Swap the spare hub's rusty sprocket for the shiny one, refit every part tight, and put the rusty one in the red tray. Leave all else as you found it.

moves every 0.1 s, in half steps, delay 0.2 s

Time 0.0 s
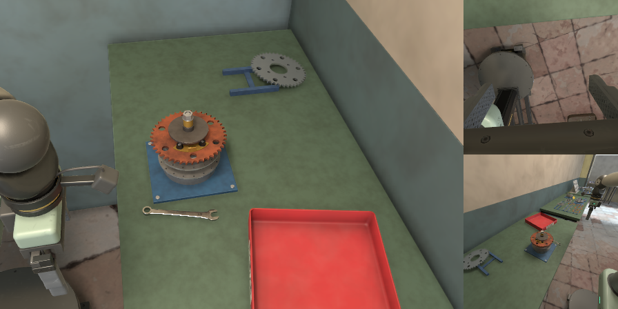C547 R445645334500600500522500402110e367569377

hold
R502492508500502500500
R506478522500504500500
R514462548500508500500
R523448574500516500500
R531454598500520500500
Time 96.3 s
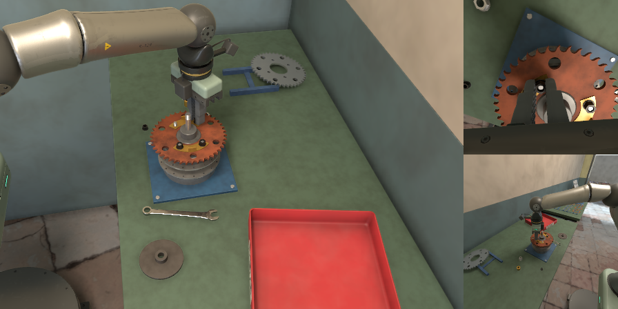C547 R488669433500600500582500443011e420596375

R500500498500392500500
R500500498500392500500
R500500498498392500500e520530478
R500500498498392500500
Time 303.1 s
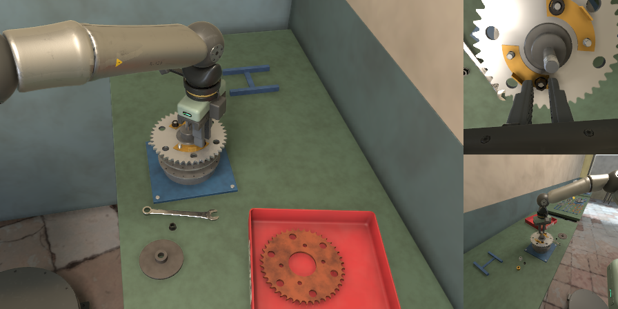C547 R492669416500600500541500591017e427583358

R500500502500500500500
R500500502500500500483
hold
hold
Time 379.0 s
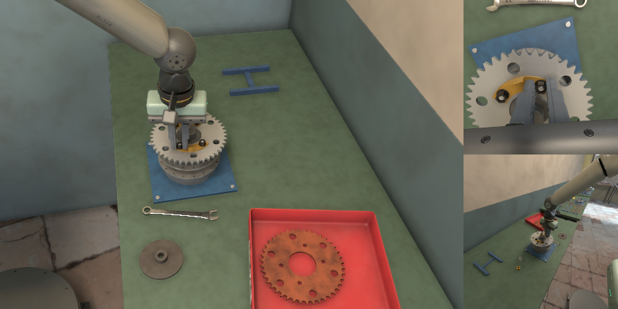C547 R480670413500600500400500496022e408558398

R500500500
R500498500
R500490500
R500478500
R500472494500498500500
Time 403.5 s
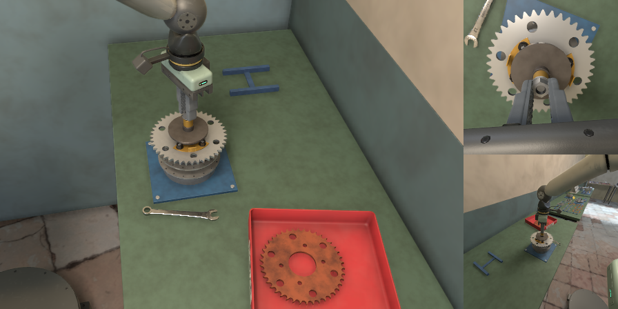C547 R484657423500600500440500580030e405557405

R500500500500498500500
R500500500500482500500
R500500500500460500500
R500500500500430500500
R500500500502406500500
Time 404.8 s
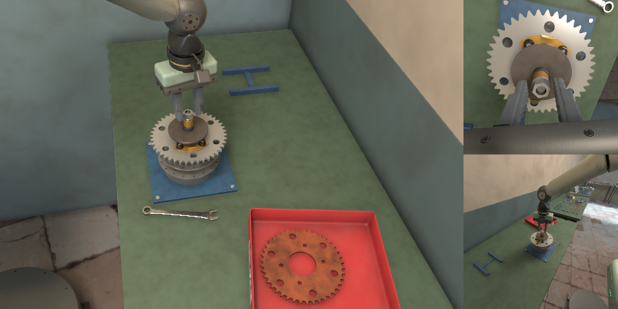C547 R484657423500600500424500436030e408557394

R500502498500394500500
R500500500500394502500e512508470
R500500500500392500500
R500500500500392500500
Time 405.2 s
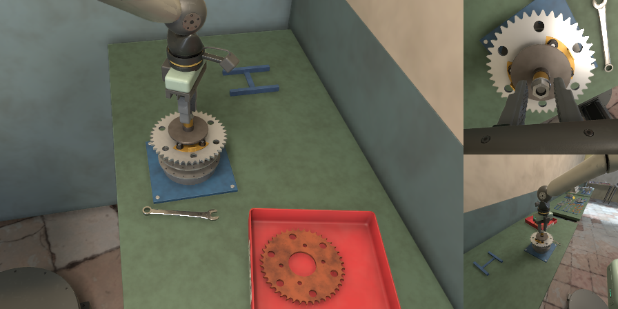C547 R484657423500600500494500400030e410559389

R498500500500392500500
R500500500500392500500
R500500500500392500500e514514468
R500500502500394500500
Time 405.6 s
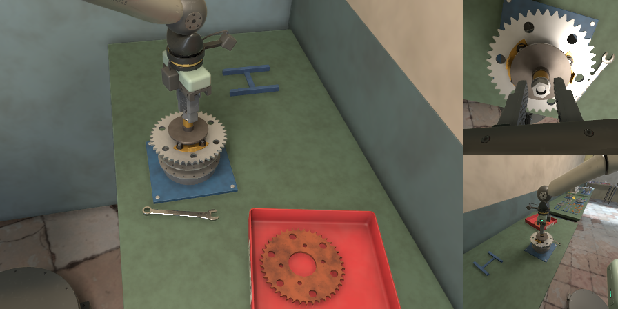C547 R484657423500600500569500428030e412560383

R502500500500394500500
R500500500500392500500
R500502500500392500500
R500502500500392500500e516520464
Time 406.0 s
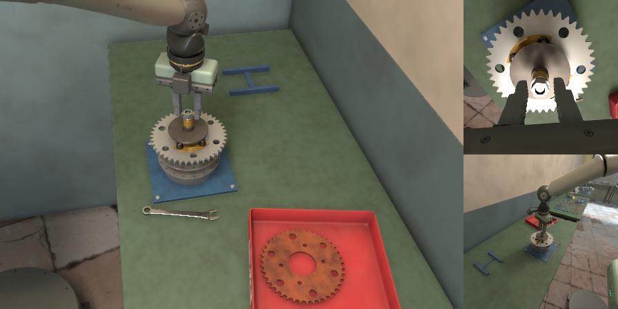C547 R484657423500600500600500501030e415564376

R500500500500392500500
R500500498500398500500
R500500500500420500500
R500500500500448500500
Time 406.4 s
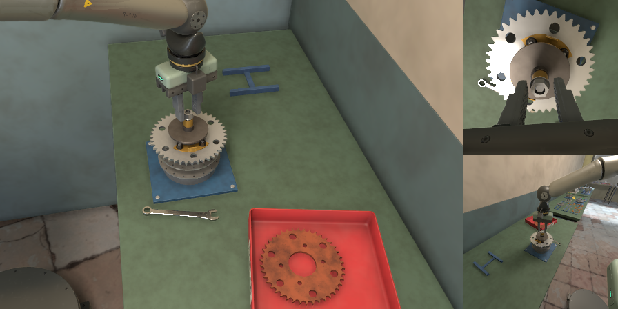C547 R484657423500600500568500574030e418568369

R500500500500474500500
hold
hold
R500500500500500500470
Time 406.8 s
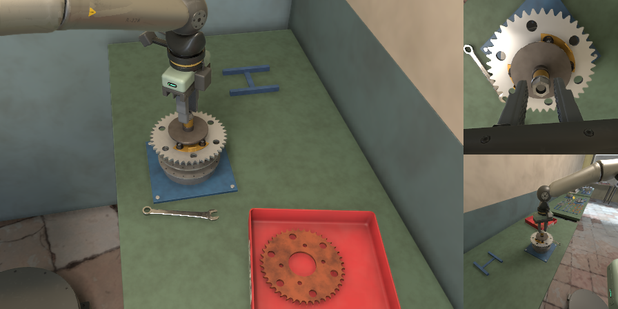C547 R484657423500600500539500592030e419569367

hold
hold
hold
R500500500500504500500
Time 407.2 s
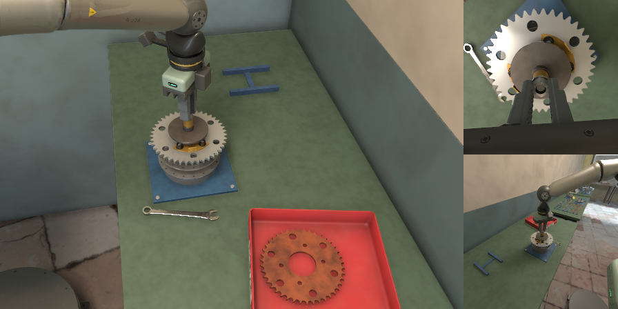C547 R484657423500600500539500592017e419569367

R500500500500518500500
R500500500500538500500
R500500500500570500500e492488516
R500500500500594500500
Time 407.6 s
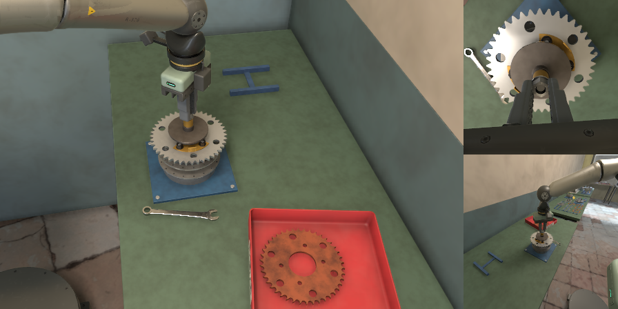C547 R484657423500600500552500585017e418568368

R500500500500604500500
R500500502500608500500
R500500502500608500500
R500500502500608500500
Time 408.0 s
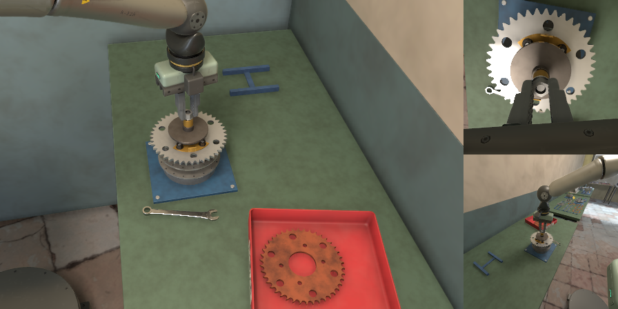C547 R484657423500600500597500526017e415564375

R502500502500608500500e488488526
R502500502500608500500
R502500502500608500500
R502500502500606500500
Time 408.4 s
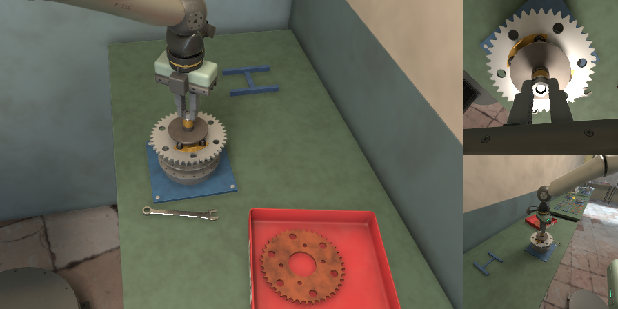C547 R483657423500600500585500447017e413561381

R502500502500606500500
R502500500500608500500
R502500500500608500500
R502500500500608500500e494496520
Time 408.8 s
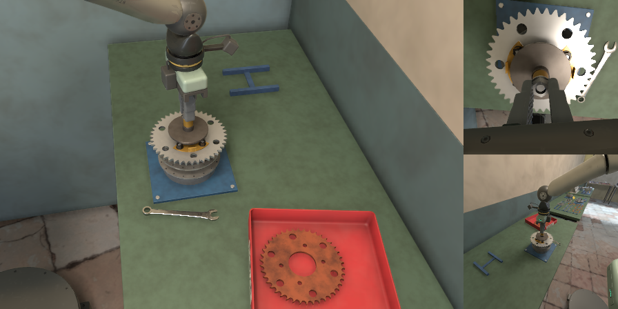C547 R483657423500600500520500402017e410559388

R504500500500608500500
R504500500500608500500
R502500500500608500500
R502500498500608500500
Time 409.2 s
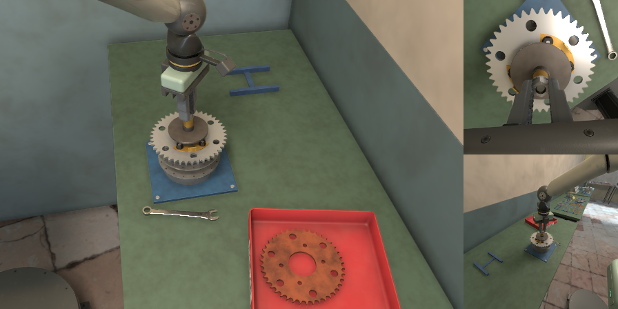C547 R483657423500600500442500419017e408558393

R502500498500606500500
R502500498500606500500
R502500498500608500500
R502500498500608500500e496498518
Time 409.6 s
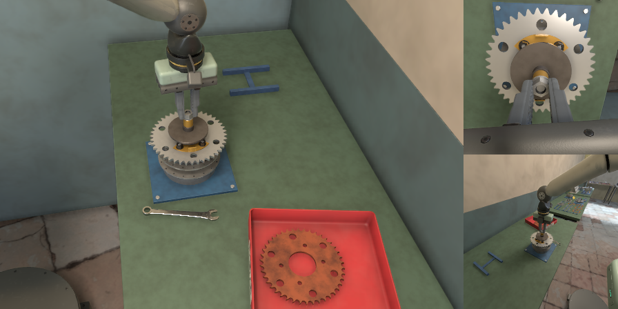C547 R484657423500600500401500487017e407557399

R502500498500608500500
R500500498500604500500
R500498498500580500500
R500498498500554500500
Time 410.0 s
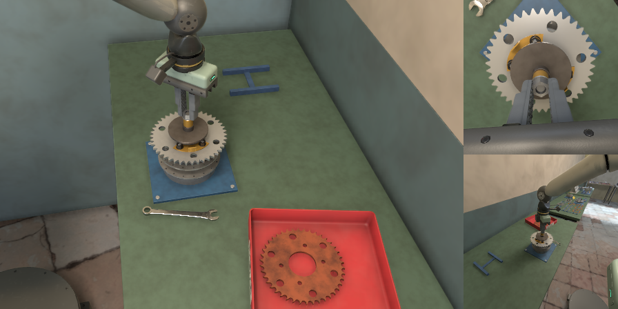C547 R484657423500600500422500562017e406557404

R500498498500528500500
hold
hold
R500498498500498500513
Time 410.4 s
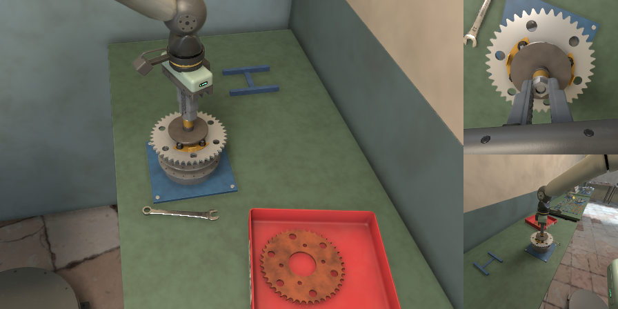C547 R484657423500600500440500580017e405557406

hold
R500500500500496500500
R500502502500482500500
R500500500500462500500
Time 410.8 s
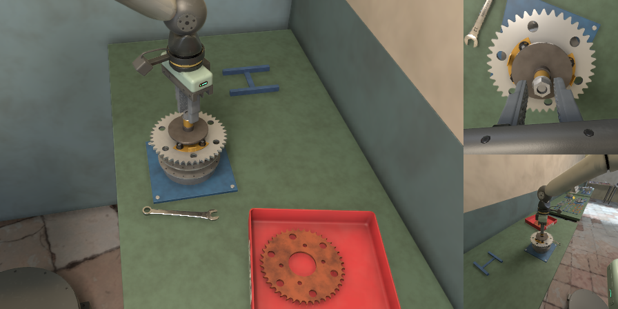C547 R484657423500600500439500579030e405557405

R500500500500430500500
R500500500500404500500
R500500500500396500500
R500500500500394500500e508502472
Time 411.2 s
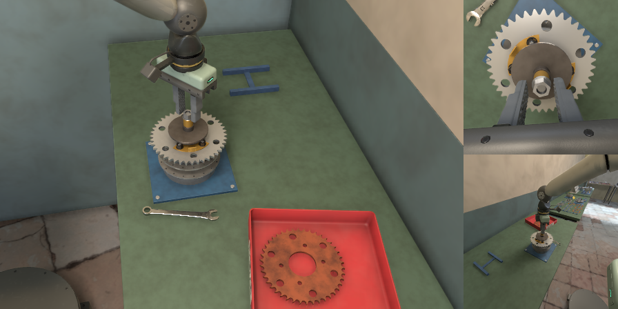C547 R484657423500600500409500541030e406557403

R500500500500392500500
R500500500500392500500
R500500502500392500500
R500500500500392500500
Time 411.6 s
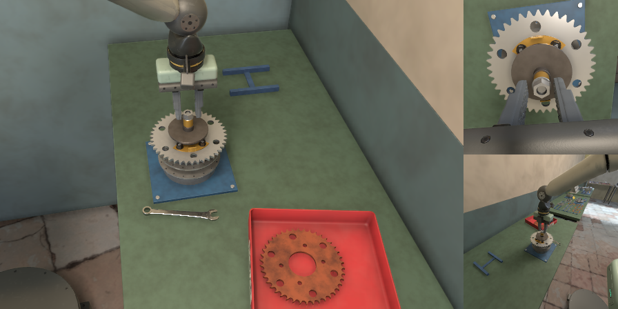C547 R484657423500600500408500462030e407557397

R500500498500392500500
R498502500500392500500e510506470
R500502500500392500500
R500500500500394500500
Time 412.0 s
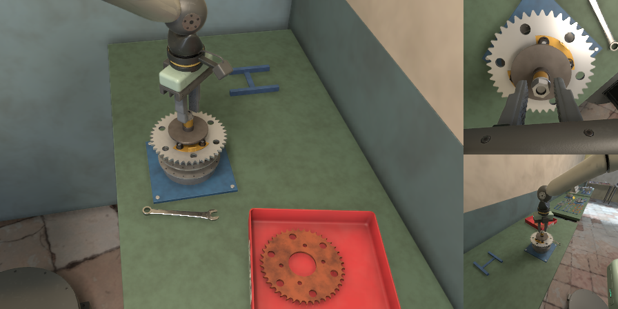C547 R484657423500600500465500406030e409558391

R500498502500394500500
R500500500500392500500
R500502498500392500500
R500500500500392500500e512512466
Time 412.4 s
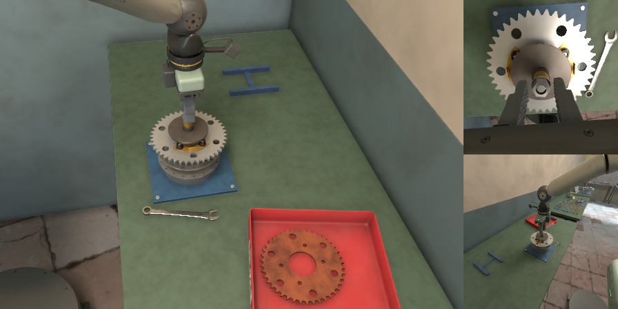C547 R484657423500600500544500410030e411559386

R500500502500392500500
R500500500500394500500
R500500500500394500500
R500500500500392500500
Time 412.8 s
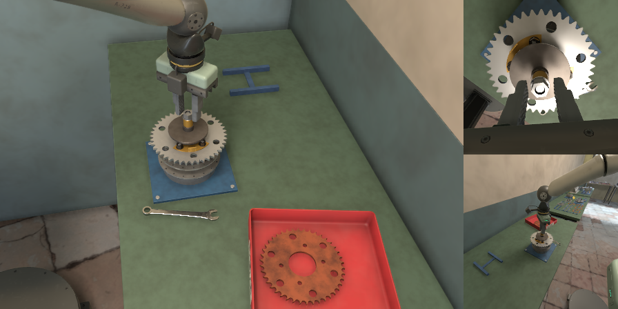C547 R484657423500600500596500471030e413562379

R500500500500392500500e514518464
R500500500500392500500
R500502498500392500500
R500502500500398500500
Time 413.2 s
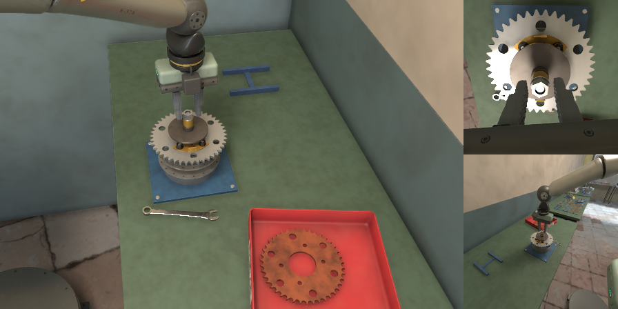C547 R484657423500600500587500550030e417566372

R500500500500420500500
R500500500502448500500
R500500500500474500500
hold
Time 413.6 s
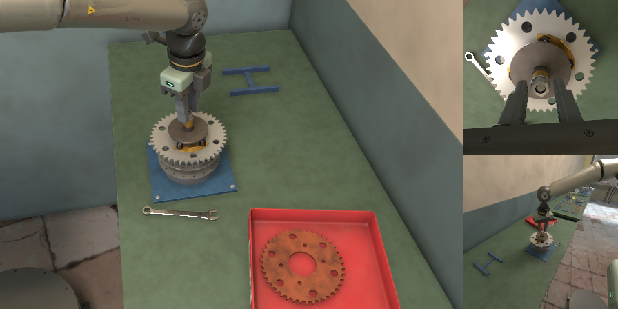C547 R484657423500600500543500591030e419569367

hold
R500500500500500500470
hold
hold
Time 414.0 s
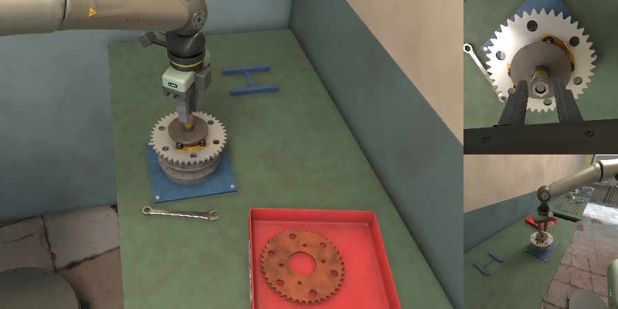C547 R484657423500600500539500592024e419569367

hold
R500500500500504500500
R500500500500518500500
R500500500500538500500
R500500500500570500500e492488514
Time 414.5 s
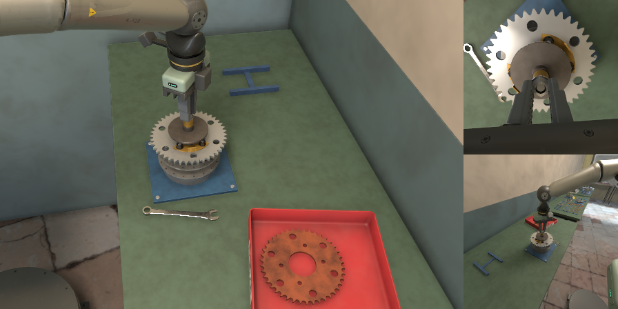C547 R484657423500600500542500591017e419569368

R500500500500596500500
R500500502500606500500
R500500502500606500500
R500500502500608500500
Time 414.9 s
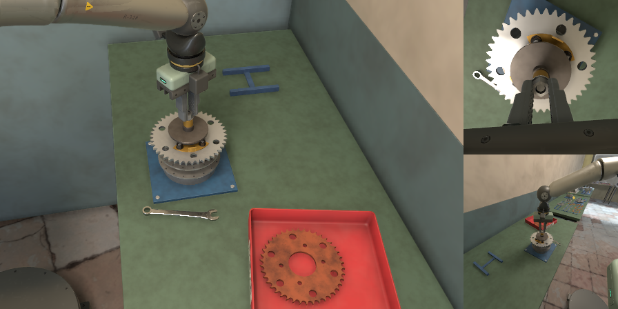C547 R484657423500600500584500554017e416565373

R500500502500608500500
R502500502500608500500
R502500502500606500500e490488526
R502500502500606500500
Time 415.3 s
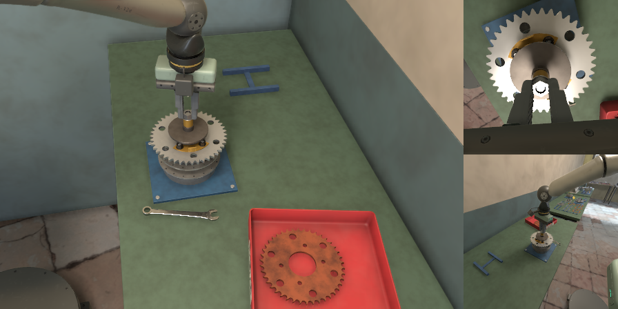C547 R483657423500600500597500475017e413561380

R502500502500608500500
R502500502500608500500
R504500502500608500500
R504500500500608500500
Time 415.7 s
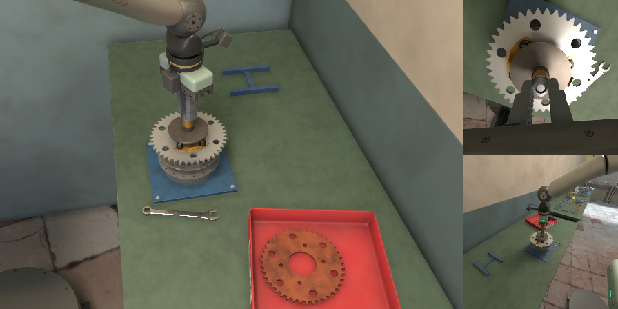C547 R483657423500600500548500412017e411559386

R504500500500608500500e494496522
R504500500500608500500
R504500500500608500500
R504500500500608500500
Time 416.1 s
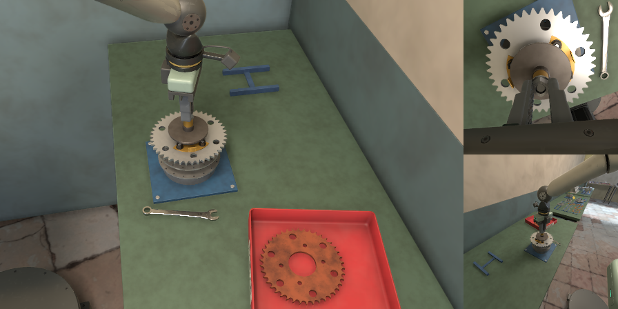C547 R483657423500600500469500405017e409558392

R504500498500608500500
R502500498500608500500
R502500498500606500500
R502500498500608500500e496500518
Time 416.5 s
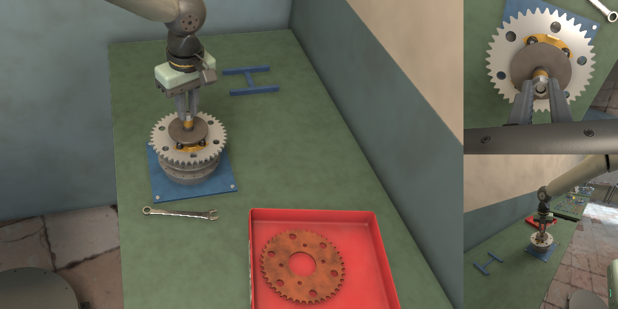C547 R483657423500600500409500458017e407557398

R502500498500608500500
R502500498500608500500
R500500498500604500500
R500500498500580500500
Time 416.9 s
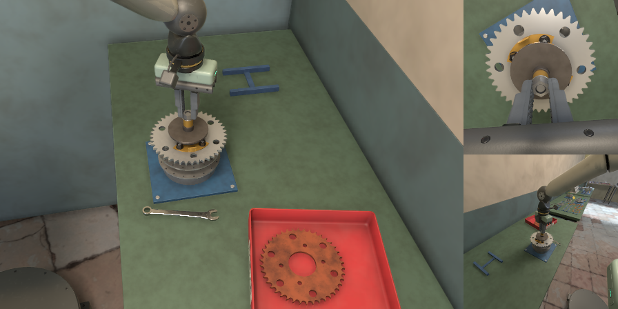C547 R484657423500600500407500537017e406557403

R500500498500552502500
R500500498500526502500
hold
R500500498500502500500
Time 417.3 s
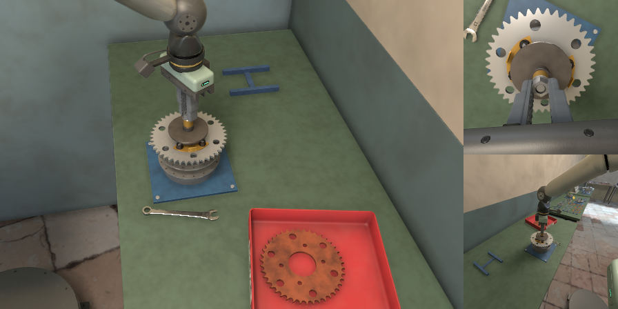C547 R484657423500600500439500579017e405557406

hold
hold
R500500498500498500513
hold
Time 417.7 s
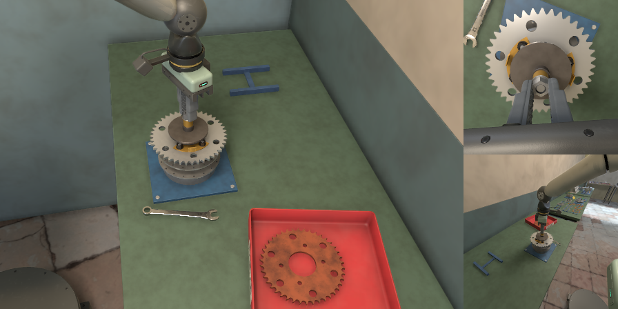C547 R484657423500600500440500580017e405557406

hold
hold
R500500502500496500500
R500500500500482500500
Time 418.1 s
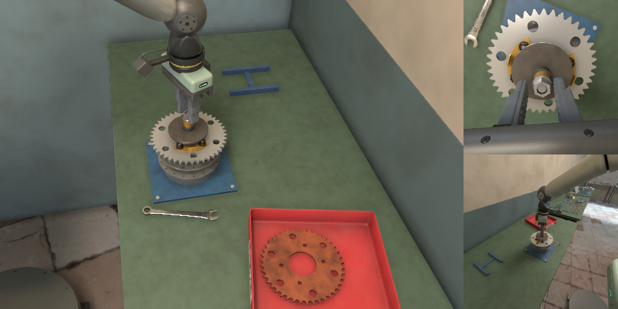C547 R484657423500600500440500580030e405557406

R500500500500462500500
R500500500500432500500
R500500500500404500500
R500500500500394500500e508500472
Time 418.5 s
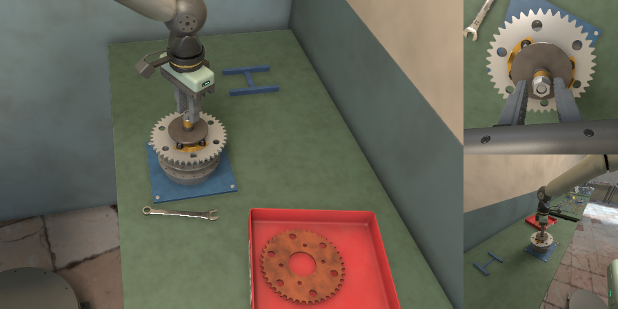C547 R484657423500600500424500565030e406557404

R500500500500392500500
R500500500500392500500
R500500502500392500500
R500500500500392500500
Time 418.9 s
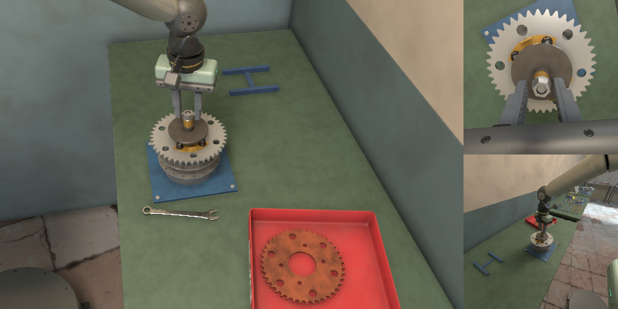C547 R484657423500600500400500491030e407557398

R500500500500394500500
R500500500500394500500e510506470
R500500500500392500500
R500500498500392500500
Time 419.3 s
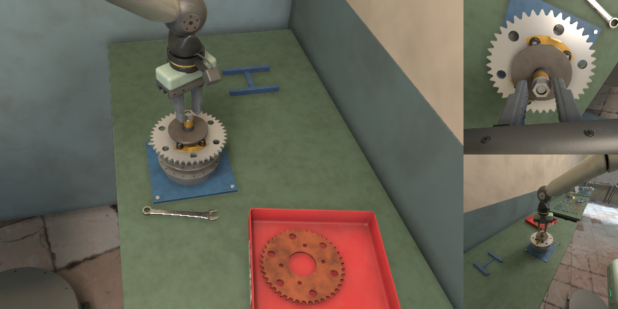C547 R484657423500600500438500422030e409558393

R500500500500392500500
R500500500500392500500
R500500500500394500500
R500502502500394500500e512510470
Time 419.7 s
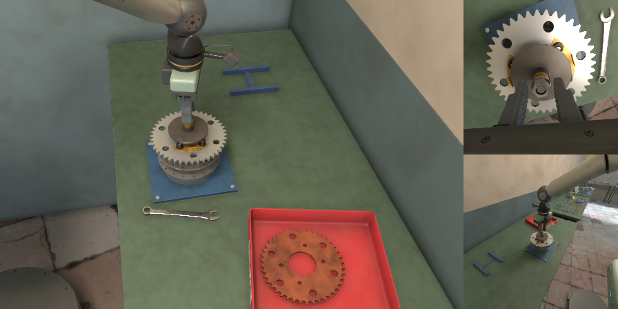C547 R484657423500600500515500401030e410559387

R500502500500392500500
R500500498500392500500
R500500500500392500500
R500500502500392500500e514516468
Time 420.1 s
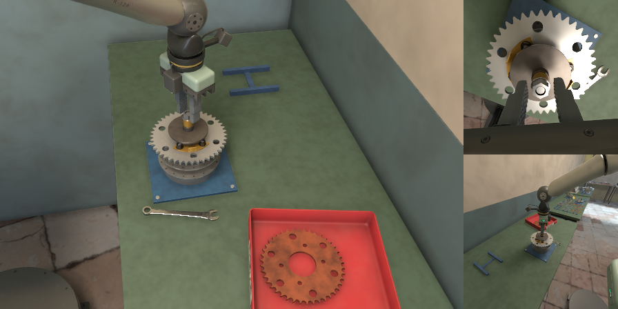C547 R484657423500600500582500443030e413561381

R500500500500392500500
R500500500500394500500
R500500500500394500500
R500500500500392500500
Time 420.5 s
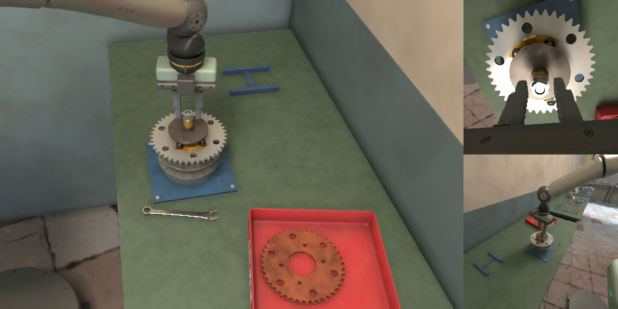C547 R484657423500600500598500522030e416565374

R500500500500396500500e516524464
R500500500500420500500
R500502500500448500500
R500500500500474500500
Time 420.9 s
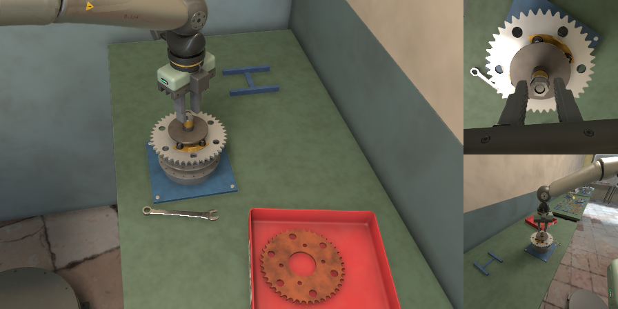C547 R484657423500600500554500584030e419569368

hold
R500500500
R500502500500500500470
hold
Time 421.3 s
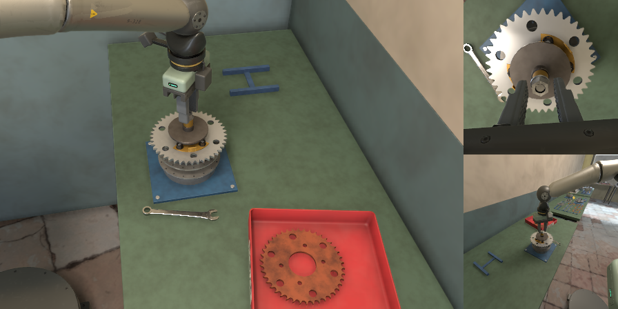C547 R484657423500600500539500592030e419570367

R500500500
hold
R500500502502504500500
R500500502502518500500
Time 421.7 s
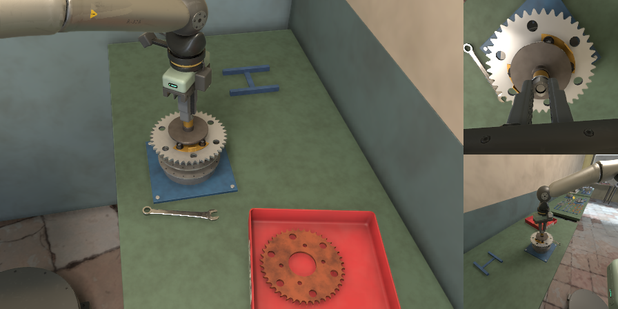C547 R484657423500600500539500592017e419570367

R500500502500538500500
R500500502500570500500
R500500502500596500500
R500500502500608500500
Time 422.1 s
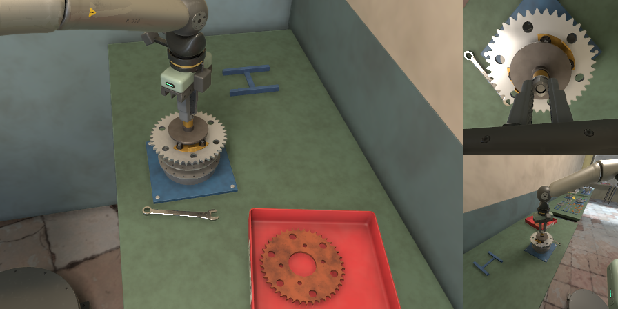C547 R484657423500600500558500582017e418568369

R500500502500610500500e486482530
R502500502500610500500
R502500502500610500500
R502500502500610500500
